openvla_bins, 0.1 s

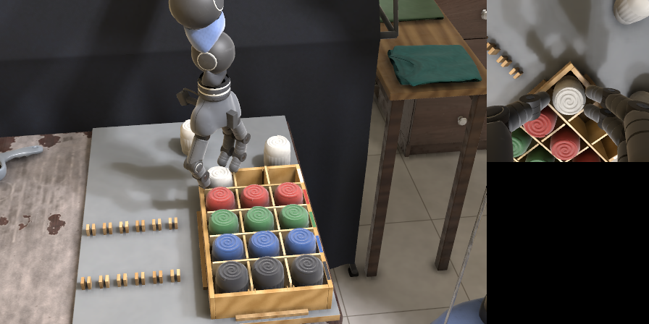R -53 14 1396, 0 79 62, 62 -48 62, 51, tips 0 -38 176, 15 35 178, -15 36 178. Camera 972, -1 -79 -61

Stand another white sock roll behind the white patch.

128 127 127 128 128 128 93 128 128 128 128 129 128 128 128 128
